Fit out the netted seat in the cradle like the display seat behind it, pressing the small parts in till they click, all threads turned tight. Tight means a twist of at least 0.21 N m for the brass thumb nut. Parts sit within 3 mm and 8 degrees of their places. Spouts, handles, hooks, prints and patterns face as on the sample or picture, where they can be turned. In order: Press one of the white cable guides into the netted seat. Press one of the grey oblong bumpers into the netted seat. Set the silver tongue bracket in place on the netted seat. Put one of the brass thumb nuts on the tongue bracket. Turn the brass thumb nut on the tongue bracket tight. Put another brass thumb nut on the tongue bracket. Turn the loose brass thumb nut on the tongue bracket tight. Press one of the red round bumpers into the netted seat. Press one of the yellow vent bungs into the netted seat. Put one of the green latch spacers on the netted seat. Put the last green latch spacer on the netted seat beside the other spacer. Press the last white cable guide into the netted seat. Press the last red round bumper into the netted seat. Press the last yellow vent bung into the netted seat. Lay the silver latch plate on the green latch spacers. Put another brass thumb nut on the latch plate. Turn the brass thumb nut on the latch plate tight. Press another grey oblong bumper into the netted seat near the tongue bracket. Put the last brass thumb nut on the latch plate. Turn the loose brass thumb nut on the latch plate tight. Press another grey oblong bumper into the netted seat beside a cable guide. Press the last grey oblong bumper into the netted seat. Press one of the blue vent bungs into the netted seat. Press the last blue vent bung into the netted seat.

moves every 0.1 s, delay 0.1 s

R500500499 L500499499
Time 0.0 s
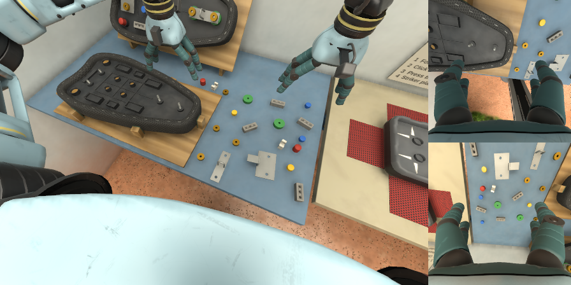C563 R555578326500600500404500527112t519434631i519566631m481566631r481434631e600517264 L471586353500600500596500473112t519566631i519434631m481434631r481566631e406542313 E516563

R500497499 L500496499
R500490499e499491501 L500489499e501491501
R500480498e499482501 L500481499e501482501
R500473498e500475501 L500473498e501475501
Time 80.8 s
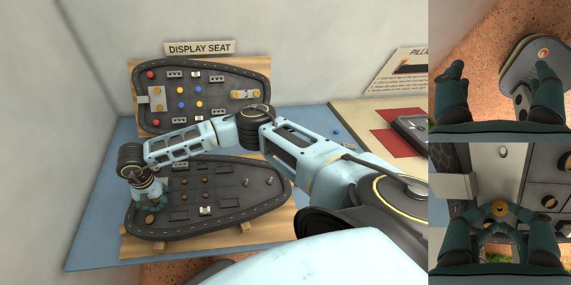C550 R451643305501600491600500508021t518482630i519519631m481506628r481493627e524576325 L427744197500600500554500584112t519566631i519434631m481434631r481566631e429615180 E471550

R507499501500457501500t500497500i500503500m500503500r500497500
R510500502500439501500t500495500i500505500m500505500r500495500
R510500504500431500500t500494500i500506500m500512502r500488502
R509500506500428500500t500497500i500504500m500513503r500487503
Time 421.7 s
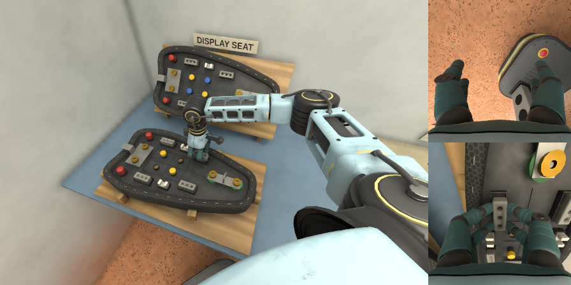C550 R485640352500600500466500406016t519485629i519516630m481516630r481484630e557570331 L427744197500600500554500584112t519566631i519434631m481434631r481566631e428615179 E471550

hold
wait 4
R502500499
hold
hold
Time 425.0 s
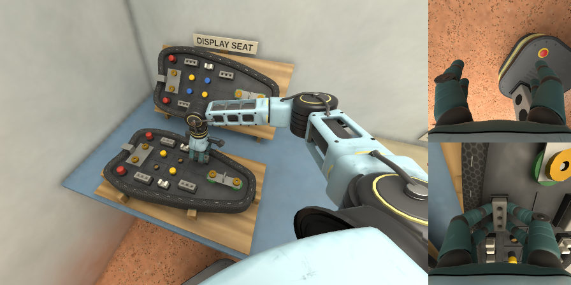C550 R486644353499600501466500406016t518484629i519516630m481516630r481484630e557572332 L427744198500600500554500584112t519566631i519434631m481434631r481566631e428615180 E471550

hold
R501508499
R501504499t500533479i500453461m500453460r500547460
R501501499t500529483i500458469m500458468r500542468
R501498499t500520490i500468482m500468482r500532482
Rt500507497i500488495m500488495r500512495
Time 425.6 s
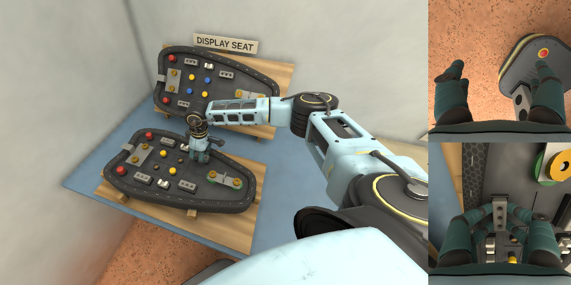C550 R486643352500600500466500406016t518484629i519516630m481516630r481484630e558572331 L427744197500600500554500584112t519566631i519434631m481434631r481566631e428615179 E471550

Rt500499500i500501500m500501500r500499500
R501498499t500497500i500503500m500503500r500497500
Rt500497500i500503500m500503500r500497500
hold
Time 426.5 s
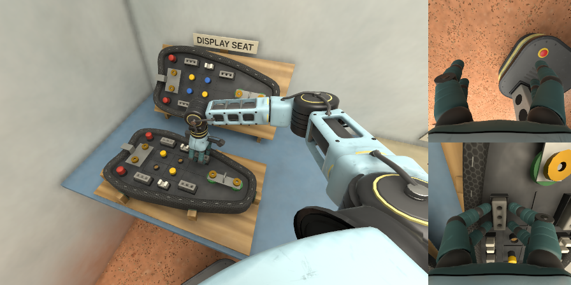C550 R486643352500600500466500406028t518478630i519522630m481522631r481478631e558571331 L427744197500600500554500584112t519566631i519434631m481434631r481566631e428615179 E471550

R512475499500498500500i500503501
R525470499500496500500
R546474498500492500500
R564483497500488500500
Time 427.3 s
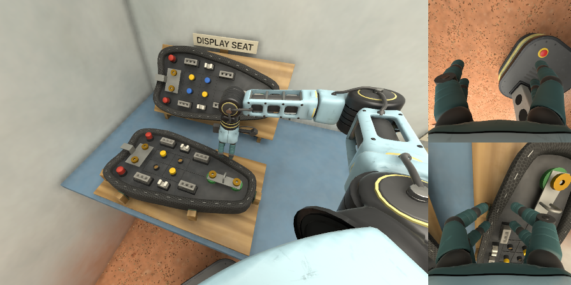C550 R517632351500600500486500401036t518474631i519526631m481526631r481474631e586563321 L427744197500600500554500584112t519566631i519434631m481434631r481566631e428615179 E471550

R585503496500484499500
R585503496500484499500
R585503495500484499500
R584503495500484500500
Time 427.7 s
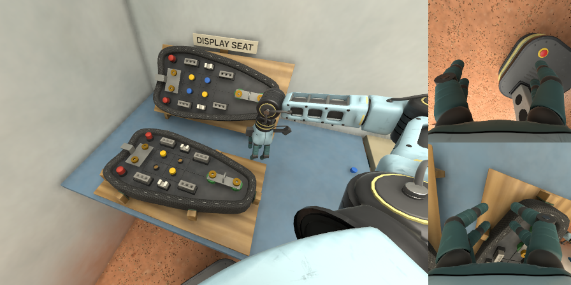C550 R542633351500600500502500400036t518474631i519526631m481526631r481474631e600559309 L427744197500600500554500584112t519566631i519434631m481434631r481566631e428615179 E471550

R584503496500484500500
R584502496500484499500e523484455
R584502497500484499500e518488458
R584503496500484499500
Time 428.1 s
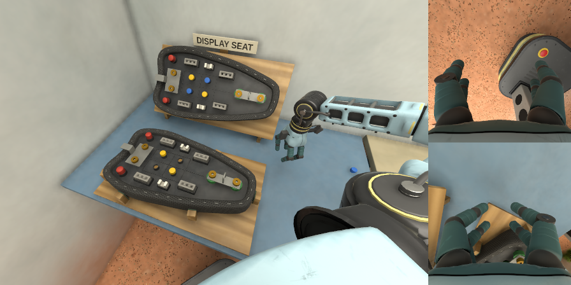C550 R569635350499600500520500402036t518474631i519526631m481526631r481474631e610553293 L427744197500600500554500584112t519566631i519434631m481434631r481566631e428615180 E471550

R584503496500484499500
R584503496500484499500
R584502496500484499500
R583502496500484499500
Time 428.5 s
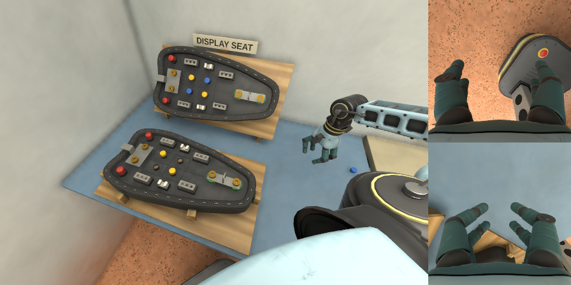C550 R596636349499600500537500407036t518474631i519526631m481526631r481474631e614550282 L427744197500600500554500584112t519566631i519434631m481434631r481566631e428615180 E471550

R583503496500484499500e502502492
R583502497501484499500e501506498
R582503497501484499500e500510505
R578505497501485499500
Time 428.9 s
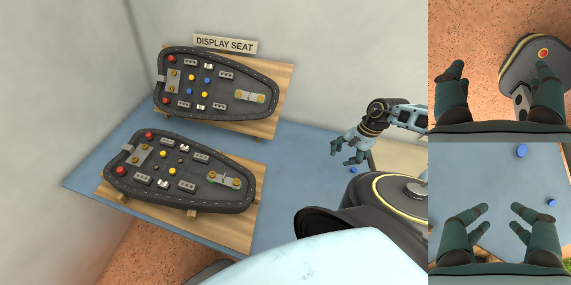C550 R627637348499600500555500416036t518474631i519526631m481526631r481474631e614550280 L427744197500600500554500584112t519566631i519434631m481434631r481566631e428615180 E471550

R564516497500488499500
R547528498500491499500
R527537500
R513540501
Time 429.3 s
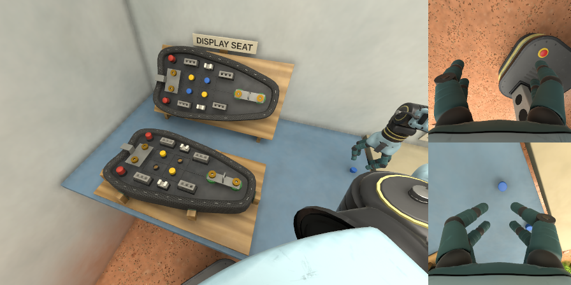C550 R645645346498600499564501423036t518474631i519526631m481526631r481474631e612555287 L426744197500600500554500584112t519566631i519434631m481434631r481566631e427615180 E471550

R505533501
R501523501
R500512500
hold
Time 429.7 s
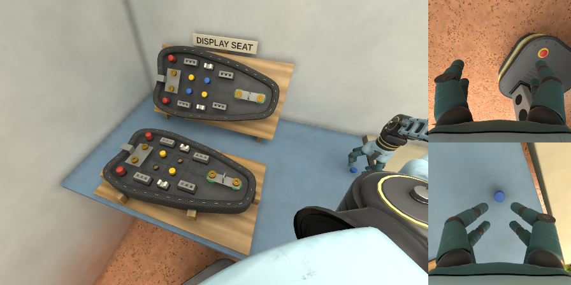C550 R646654347499600500564500423036t518474631i519526631m481526631r481474631e610558294 L426744197500600500554500584112t519566631i519434631m481434631r481566631e427615180 E471550

hold
hold
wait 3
R497499500
hold
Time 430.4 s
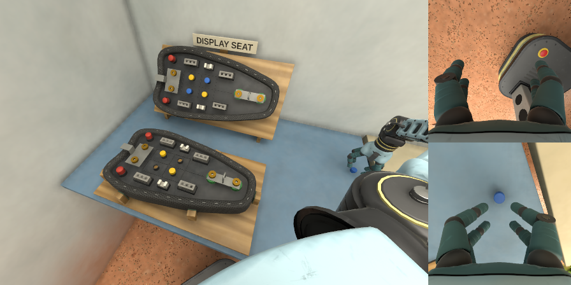C550 R646655347500600500564500423036t518474631i519526631m481526631r481474631e609558294 L426744197500600500554500584112t519566631i519434631m481434631r481566631e428615180 E471550

hold
hold
hold
R499503500
R500508500
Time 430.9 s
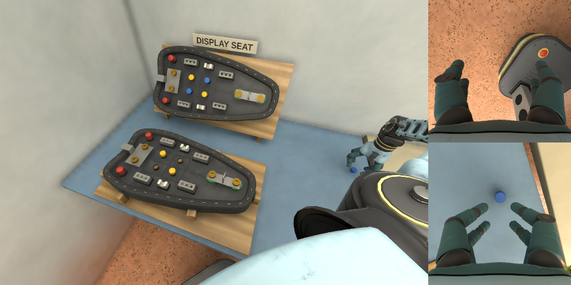C550 R646655347500600500564500423036t518474631i519526631m481526631r481474631e610558294 L426744197500600500554500584112t519566631i519434631m481434631r481566631e428615180 E471550

R500514501
R501518500
R500520501
R500519500
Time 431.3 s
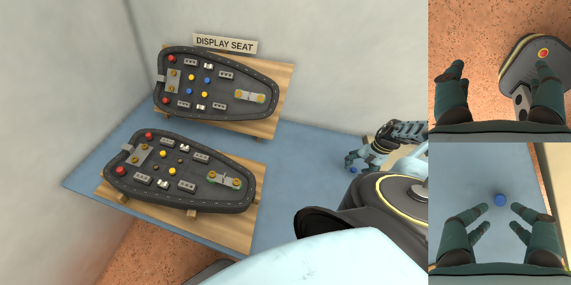C550 R646660347499600500564500423036t518474631i519526631m481526631r481474631e607560298 L426744197500600500554500584112t519566631i519434631m481434631r481566631e428615180 E471550

R500516500
R500512499t500505500i500494499m500495500r500505500e493512507
R499508499t500511500m500489500r500510500
hold
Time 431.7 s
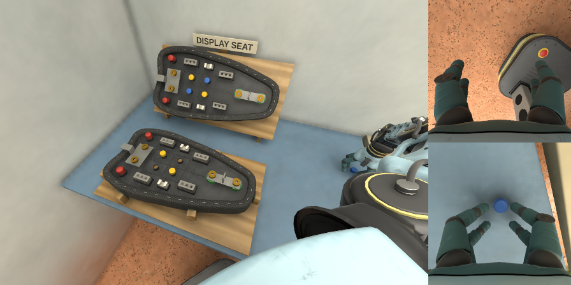C550 R646665347500600500564500423027t518479631i519522631m481522631r481478631e604564303 L427744197500600500554500584112t519566631i519434631m481434631r481566631e428615179 E471550

Rt500505500i500496500m500496500r500504500
Rt500502500i500496500m500497500r500503500
Rt500506498i500491497m500491497r500509497
Rt500518492i500473488m500473487r500526487
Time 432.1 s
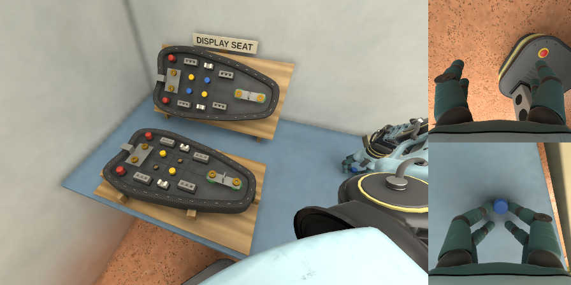C550 R646665347500600500564500423020t518484631i519520631m481515630r481485630e604564303 L427744197500600500554500584112t519566631i519434631m481434631r481566631e427615179 E471550

Rt500528484i500460475m500462474r500537475
Rt500524487i500464479m500473482r500527482
Rt500521489i500467482m500479487r500521487
Rt500519491i500469484m500482489r500518489
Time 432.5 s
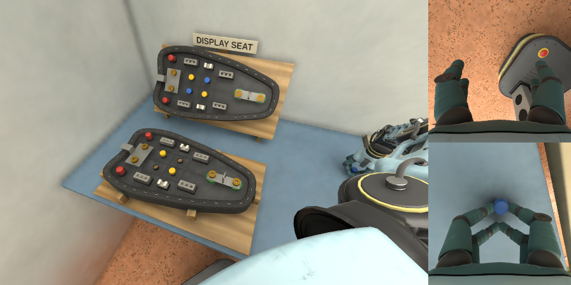C550 R646665347500600500564500423016t518486630i519519630m481505627r481495626e604564303 L427744197500600500554500584112t519566631i519434631m481434631r481566631e427615179 E471550

Rt500518492i500471485m500483490r500517490
Rt501517493i500472487m500484491r500516492
Rm500485492r500515492
Rt500516493i500473488m500486492r500515492
R500495499t500515494i500476490m500488494r500512494
R500488499t500514495i500477491m500489495r500511495
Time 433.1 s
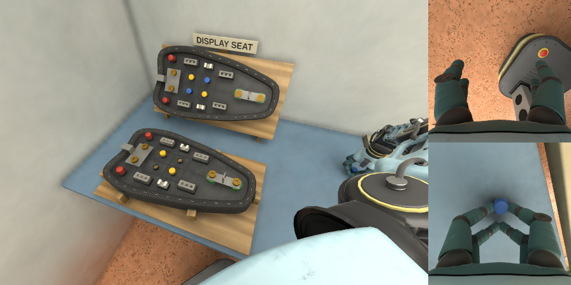C550 R646665347500600500564500423017t519486630i519519630m481505627r481494627e604564303 L426744197500600500554500584112t519566631i519434631m481434631r481566631e427615179 E471550

R499475499t500513495i500478491m500490495r500510495
R498458500t500512496i500479492m500491496r500509496
R493444499t500511496i500482493m500493497r500507497e522467462 Le500500501
R485436499500498500500t500510497i500484494m500495498r500505498
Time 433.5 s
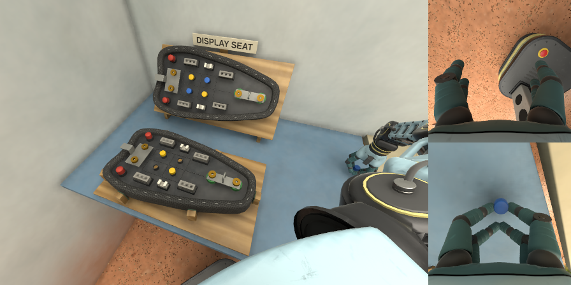C550 R646657347499600500564500423017t519486630i519519631m481506627r481494627e609557295 L426744197500600500554500584112t519566631i519434631m481434631r481566631e427615179 E471550

R469439499500493499500t500508497i500486495m500496498r500503498
R450452499501485499500i500487496m500498499r500502499
R434468499500479500500t500506498i500489497m500500499r500501500
R424481498500475500500i500490497m500501500r500500501
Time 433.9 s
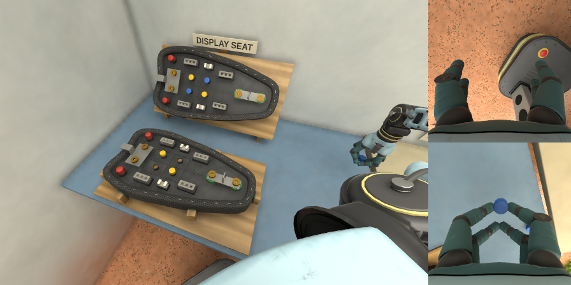C550 R638641347500600500569500428018t519485631i519519631m481506628r481493628e613548285 L426744197500600500554500584112t519566631i519434631m481434631r481566631e427615180 E471550

R419490497500473501500t500505498i500490497r500499500e501488489
R417494497500473501500e500494496
R416496496499473501500t500505499i500491497r500499500e499498503
R416497496499473501500t500506498i501489496m500498499r500502499e499503507
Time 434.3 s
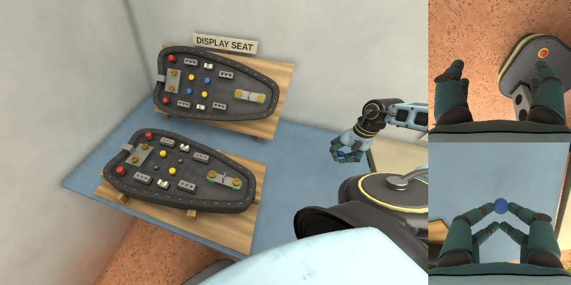C550 R610636347501600501588499453019t519485631i519520631m481507628r481492628e613543280 L427744197500600500554500584112t519566631i519434631m481434631r481566631e428615180 E471550

R415497495499472501500t500508497i501486495m500496498r500504498
R415497496499472501500i501487496m500497499r500504499
R416497495499472501500t500507498i501488496r500502500
R417497496499473501500i501488496
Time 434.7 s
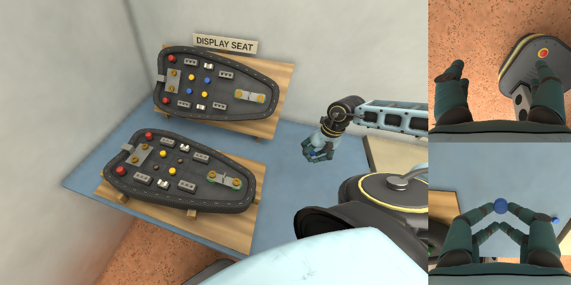C550 R587635346501600500598499479018t519485631i519519631m481506627r481493628e613544284 L427744197500600500554500584112t519566631i519434631m481434631r481566631e428615180 E471550

R417496496500473501500
R417496496500473501500i501489496m500499500r500501499
R417496496500473501500t500505498i501491497m500501500r500499500
R418496496500473501500t500504499i501493498m500503501r500497501
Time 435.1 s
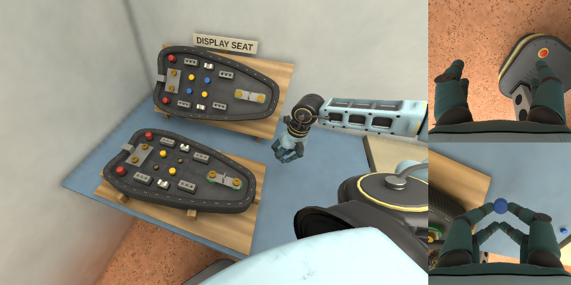C550 R557634345501600500599499513018t519485631i519519631m481507628r481493628e608553298 L427744197500600500554500584112t519566631i519434631m481434631r481566631e428615180 E471550

R418496497500473501500t500503499i501494498m500503501r500497501
R418496497500473501500t500504499i501493498m500502501r500498501
R418496496500473501500i501493498e451529546
R418496496500473501500t500506498i501491497m500499499r500501499
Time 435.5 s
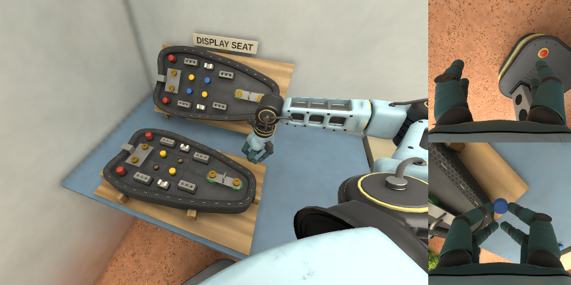C550 R530633344501600500590499543019t519484631i519519631m481509629r481490629e595564314 L427744197500600500554500584112t519566631i519434631m481434631r481566631e428615180 E471550

R418496496500473501500i501491497
R418497496501473501500t500505498i501492497
R418499496501473501500t500506498i501491497m500499500r500501500
R418499495501473501500t500507497i501488496m500497499r500504499
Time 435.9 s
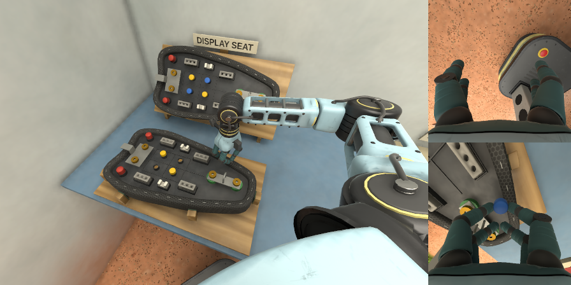C550 R503632343501600500573500568019t519485631i519519631m481508628r481491628e574572326 L427744197500600500554500584112t519566631i519434631m481434631r481566631e428615179 E471550

R419500495500473501500t500509497i501485495m500494498r500506498
R419500495500473501500i501486495m500495498
R419500496500473501500i501486496m500497499r500503499
R419500496501473501500t500507498i501488496m500498500r500502499
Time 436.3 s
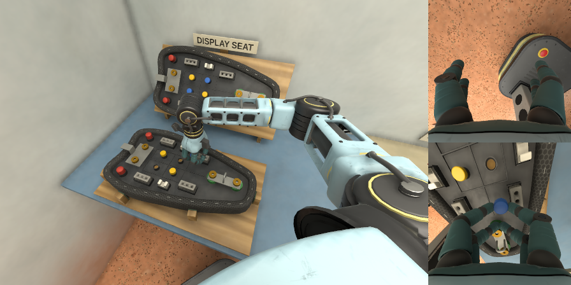C550 R477632342501600499549500587018t519485631i519519631m481506628r481493628e548575330 L427744197500600500554500584112t519566631i519434631m481434631r481566631e428615179 E471550

R424501496501475501500t500506498i501489497m500499500r500501500
R433501496501478501500t500505498i501490497m500501500r500499500
R450507498501483501500t500504499i501492498m500502501r500497501
R469516499t500503499i502494498m500504501r500496501
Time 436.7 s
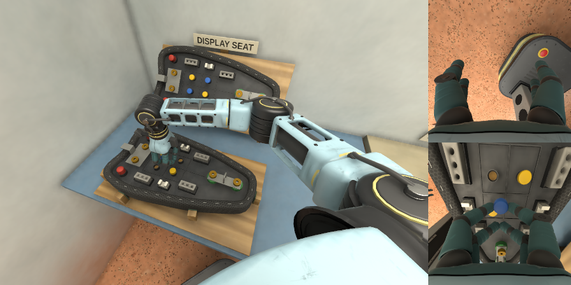C550 R453632341501600499524500597019t519485631i519519631m481507628r481492628e525573327 L427744197500600500554500584112t519566631i519434631m481434631r481566631e429615179 E471550

R485521500501495502500t500504499i502493498m500502501r500498501
R495520501i502493498
R500515501t500505498i502491497m500498499r500502499
Ri502491497
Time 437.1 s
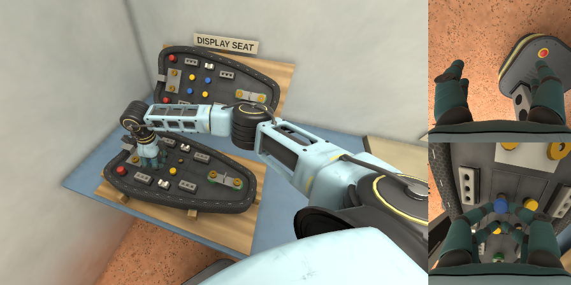C550 R446638341500600500517500598019t519484631i519519631m481510629r481490629e521575324 L427744197500600500554500584112t519566631i519434631m481434631r481566631e428615179 E471550

Ri502491497m500499499r500501499
R501501500500500500500t500506498i502490497m500498499r500502499
Rt500508497i502487495m500496498r500504498
Rt500509497i502485495m500494498r500506498
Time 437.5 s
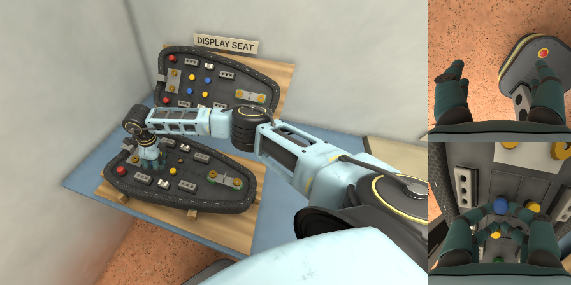C550 R446640341500600500517500598019t519485631i519519631m481508628r481492628e521576324 L427744197500600500554500584112t519566631i519434631m481434631r481566631e428615179 E471550

Ri502485495
Rt500509497i502485495
Ri502486495m500497498
Rt500508498i502487496m500498499r500502499
R502500499t500507498i502489496m500499499r500501499
R504500499i502490497m500499500
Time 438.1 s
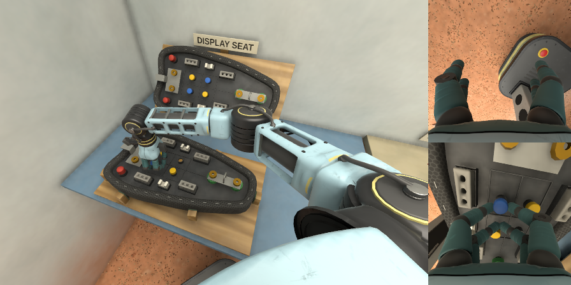C550 R446640341500600500517500598018t519485631i519519631m481506628r481493628e520576324 L427744197500600500554500584112t519566631i519434631m481434631r481566631e428615179 E471550

Rt500505498i502491497m500501500r500499500
Ri502492498m500502501r500498501
Rt500504499i502493498m500502501r500498501
Rt500506498i502491497m500500501r500500501
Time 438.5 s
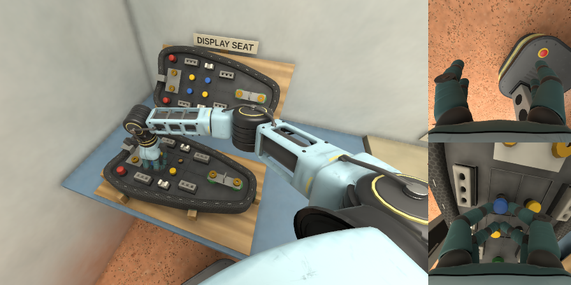C550 R447640341500600500517500598019t519484631i519519631m481508628r481491628e521576324 L427744197500600500554500584112t519566631i519434631m481434631r481566631e428615179 E471550

Ri502490497m500499500r500501500
Ri502491497
Rt500505499i502492498m500501500r500499500
R501501500t500504499i502493498m500502501r500498501
R501502500i502494498m500503501r500497501
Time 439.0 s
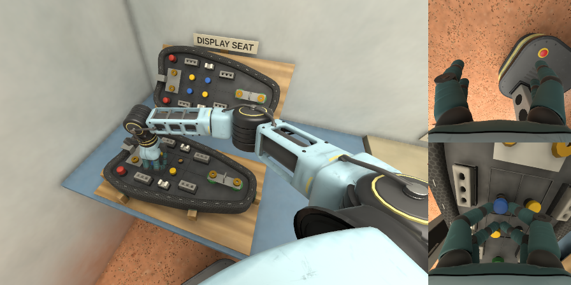C550 R447640341500600500517500598019t519484631i519519631m481508629r481491629e521576324 L427744197500600500554500584112t519566631i519434631m481434631r481566631e428615179 E471550

R501503500t500503499i502495499m500503501r500497501
R501503500i501496499m500503501r500497501
R501503499i501497499m500503501r500497501
R501504499i501496498m500502500r500498500
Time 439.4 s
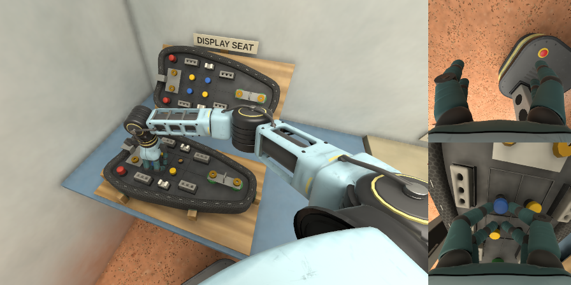C550 R447642341500600500517500598020t519484631i519520631m481511630r481488630e521576324 L427744197500600500554500584112t519566631i519434631m481434631r481566631e428615179 E471550

R501505499t500504498i501494498m500499499r500501499
R501506499t500510496i501484494m500489495r500511495
R501507500t500518492i501472487m500477488r500523488
R501509500t500526486i501460475m500468478r500532478
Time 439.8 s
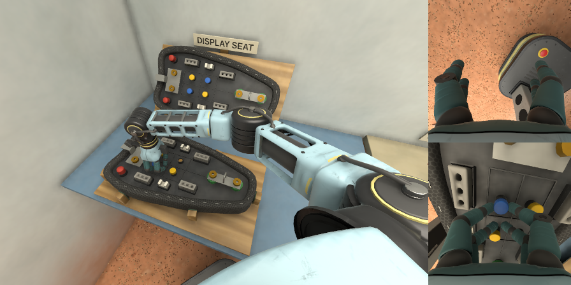C550 R447643341500600500517500598018t519486630i519520630m481507628r481493628e521577324 L427744197500600500554500584112t519566631i519434631m481434631r481566631e428615180 E471550

R501510500t500528484i501458473m500471478r500529478
R501512500t500527485i501459474m500472479r500528479
R500514500i501459474
R500514500i501458473m500472478r500529478
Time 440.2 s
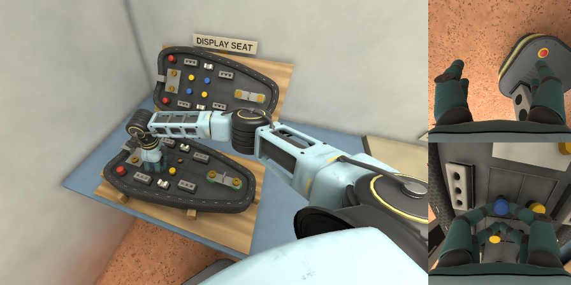C550 R446644342499600501517500598016t518487629i519519630m481505627r481495627e520578324 L427744198500600500554500584112t519566631i519434631m481434631r481566631e428615181 E471550

R500514500t500527484m500471477
Rt500528484i500457472r500530477
Ri500457471m500470476r500530476
Rt500529482i500455469m500469474r500531474
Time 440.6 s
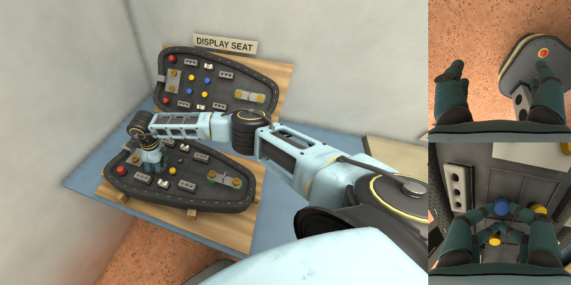C550 R446645342498600501518499598016t518487629i519519630m481505627r481495627e520578324 L427744198500600500554500584112t519566631i519434631m481434631r481566631e428615181 E471550

hold
Rm500468474
Rt500530482i500454467m500467472r500532473
R501509500t500530481i500453466m500467471r500533471
R501506500
R501503500t500520490i500468483m500477484r500523484
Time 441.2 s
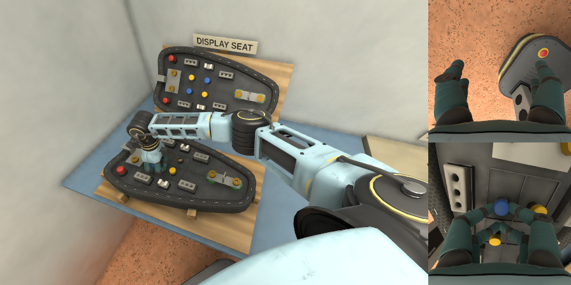C550 R446645342498600501518499598016t518487629i519519630m481504627r481495627e520578324 L427744198500600500554500584112t519566631i519434631m481434631r481566631e428615181 E471550

R501500500t500504499i500494498m500496498r500504498
R501498500t500498500i500502500m500502500r500498500
Rt500496500i500503500m500504500r500496500
Rt500494500i500506500m500510501r500491501
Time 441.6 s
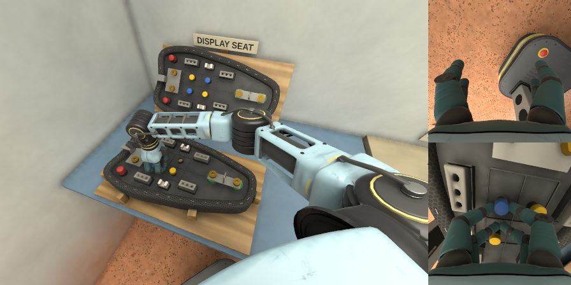C550 R447645341500600500517500598021t518484629i519522630m481507627r481492627e521577324 L427744197500600500554500584112t519566631i519434631m481434631r481566631e428615180 E471550

Rt500492501i500507500m500512502r500488502
Ri500504501m500512503r500488503
Ri500498501m500509503r500491503
R501496500m500506502r500494502
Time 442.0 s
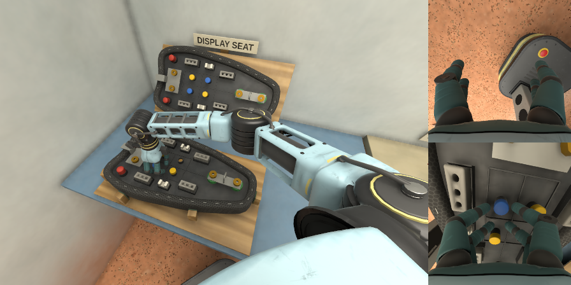C550 R447644341500600500517500598034t518477630i519527631m481520630r481480630e521577323 L427744197500600500554500584112t519566631i519434631m481434631r481566631e428615179 E471550

R501490500t501500501i500497500m500504501
R505481501500501500500t501497501i500501500m500505501r500496501
R514471505500505500500m500504500r500496500
R528467510500511500500t500498500r500497500
